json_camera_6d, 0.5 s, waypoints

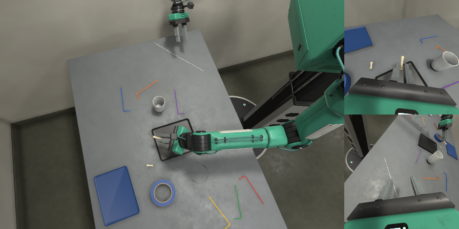R 49 -394 1095, 15 91 40, -63 40 -67, 50. L -46 109 947, -75 1 66, 28 -90 34, 11. Base. Camera 1029, 3 -34 -94
{"right": {"position": [0.049, -0.394, 1.095], "rotation": [0.761, 0.149, -0.632, -0.631, 0.396, -0.666], "gripper": 0.050}, "left": {"position": [-0.046, 0.109, 0.947], "rotation": [-0.594, -0.439, -0.674, 0.279, -0.898, 0.339], "gripper": 0.011}, "base": [0.000, 0.000, 0.000]}

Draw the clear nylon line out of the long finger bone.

{"right": {"position": [0.049, -0.394, 1.095], "rotation": [0.761, 0.148, -0.632, -0.631, 0.396, -0.667], "gripper": 0.050}, "left": {"position": [-0.126, 0.210, 0.922], "rotation": [-0.603, -0.347, -0.718, 0.112, -0.928, 0.354], "gripper": 0.007}, "base": [0.000, 0.000, 0.000]}
